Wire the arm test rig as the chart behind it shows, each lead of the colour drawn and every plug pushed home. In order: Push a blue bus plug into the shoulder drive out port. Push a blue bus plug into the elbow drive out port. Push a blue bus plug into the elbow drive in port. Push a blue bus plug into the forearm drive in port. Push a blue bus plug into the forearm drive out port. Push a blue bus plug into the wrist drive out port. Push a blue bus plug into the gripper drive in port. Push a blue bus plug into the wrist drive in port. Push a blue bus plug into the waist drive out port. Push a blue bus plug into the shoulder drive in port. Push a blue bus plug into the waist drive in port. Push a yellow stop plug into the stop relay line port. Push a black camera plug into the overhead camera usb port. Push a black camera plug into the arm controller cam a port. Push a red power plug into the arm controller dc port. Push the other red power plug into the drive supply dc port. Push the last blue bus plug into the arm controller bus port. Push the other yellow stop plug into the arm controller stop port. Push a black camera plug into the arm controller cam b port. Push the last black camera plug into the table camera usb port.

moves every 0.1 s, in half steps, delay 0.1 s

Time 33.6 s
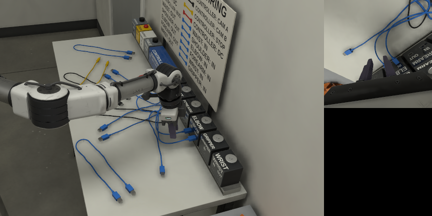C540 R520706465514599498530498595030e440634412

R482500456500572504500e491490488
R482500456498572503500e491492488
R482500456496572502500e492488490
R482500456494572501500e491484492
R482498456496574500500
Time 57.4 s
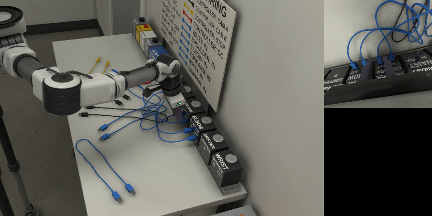C540 R522706487522597507472499596030e442633422

R436494409501546506500e426478452
R442502400500554507500e428482458
R443504399500556507500e425484461
R443502399501558506500e423486464
R441502398500558504500e423484469
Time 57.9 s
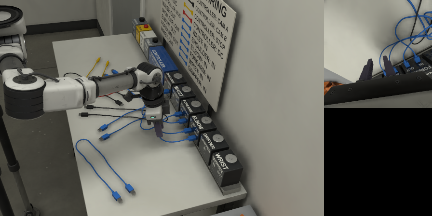C540 R507705463519598499517498599030e423629412

R441502398500556504500e424484474
R443502399498556503500e422482478
R444500397497556501500
R444502400497556501500
R447510404498554499500
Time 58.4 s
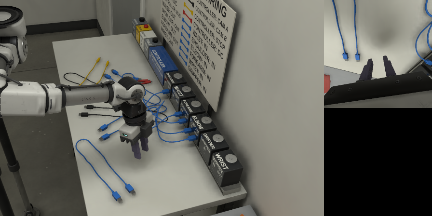C540 R492706438515598490561499579030e404625406

R452518414497548498500e444500491
R466528441497532498500e465502495
R484534469498516499500
R495526490500506500500
hold
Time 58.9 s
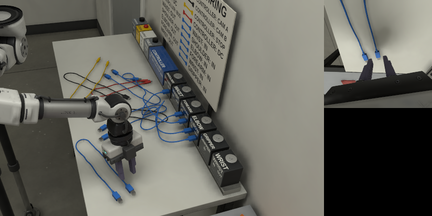C540 R485712424513598485579499561030e395627405

hold
hold
hold
R504514498
R504528493
R505546491499502502500
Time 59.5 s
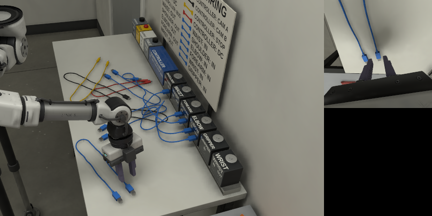C540 R485714424513598485579499562030e396629404

R506552490
R507548493e517526499
R506534494e512512500
R502518497e503506499
hold
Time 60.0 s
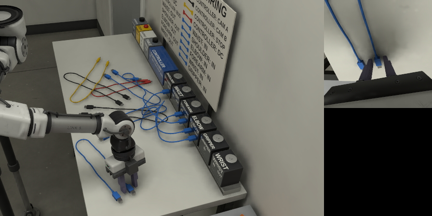C540 R487724422512598484579500561030e399634404

hold
hold
R500504500500500500470
hold
hold
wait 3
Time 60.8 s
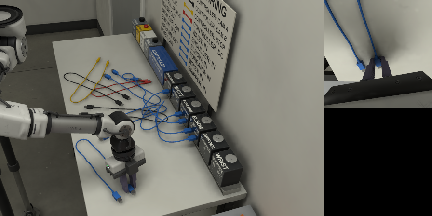C540 R487724423512598484579500561015e399634404

R497492498
R496472502
R509444505500498500500
R527422505500496500500e514458508
R557424502501482503500
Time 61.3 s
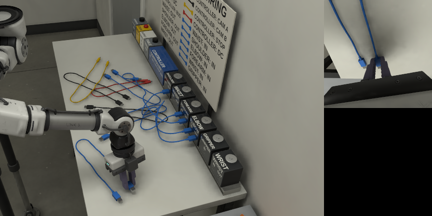C540 R487717423512598485579500561015e399629405

R583446502501458503500
R599474503502436504500
R602492502503426502500e573526515
R602500502503424499500e574532517
R602502502502422497500e572532521
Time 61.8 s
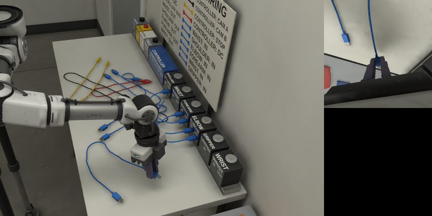C540 R509707424515599493545500589015e415632408

R602504502500422496500
R603502500500422493500
R601508504498428492500
R596518505498438492500
R581528510497458493500e570532543
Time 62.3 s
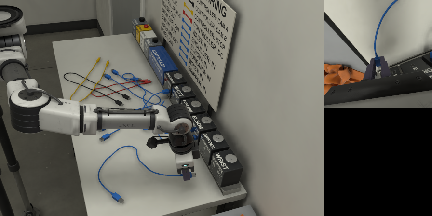C540 R534709424520598505482499598015e435642416

R557532510498478496500e551522536
R532526508
R512514503
hold
R500500500
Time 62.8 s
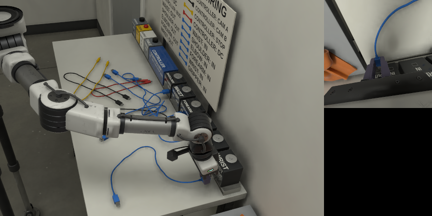C540 R544714426521598507468500595015e442646422

hold
hold
R512500496501500498500
R524500491
R526502495
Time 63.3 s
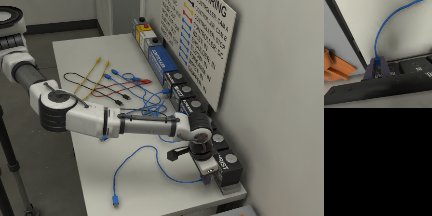C540 R546714425521597507468500595015e444647423

R521500501
R518498504
R520498505
R525500506
R525500506
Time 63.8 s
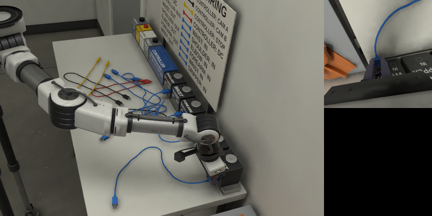C540 R550715426520598508467499595015e449647427

R523500505
hold
hold
hold
R507502500
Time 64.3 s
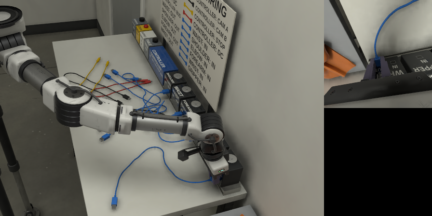C540 R551714426519598507467499594015e450648429

R501502498
R499502497
hold
hold
R501500498500500500515
hold
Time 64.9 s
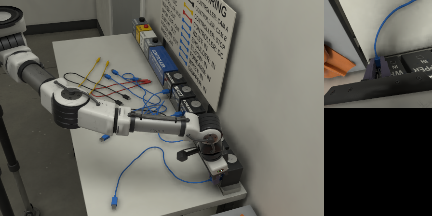C540 R551715426521597508467500595015e449648427

hold
hold
hold
hold
hold
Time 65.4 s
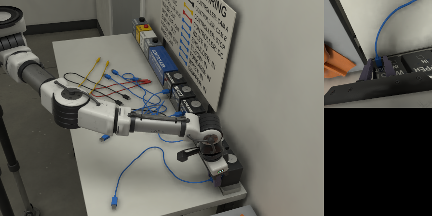C540 R551715426521597507468500595030e449648427

hold
R494482499
R483464494500502500500e481474481
R455456486500508500500e453464459
R425464477501520503500e430466442
R408480478503542507500e421468442
